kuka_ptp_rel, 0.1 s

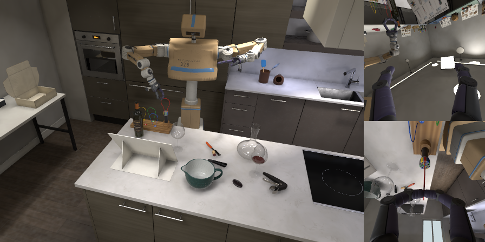R joints 102 54 -108 111 -50 15 -18, 391 -205 279, 9 51 -85, -98 19 1, 0, tips 0 -7 128, 0 6 129. L joints 55 113 -57 142 9 22 -5, 328 247 559, 57 -82 -7, 81 54 20, 126, tips 0 75 146, 0 -74 147. Torso joints 745. Base. Camera 2128 50 1190, -84 -5 -53, -7 100 2

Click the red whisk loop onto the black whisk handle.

R: PTP_REL {A1 -0.01, A2 0.06, A3 0.06, A4 0.12, A5 -0.03, A6 -0.07, A7 0.04}
L: PTP_REL {A1 0.04, A2 0.12, A3 -0.09, A4 0.07, A5 0.09, A6 0.04, A7 -0.02}
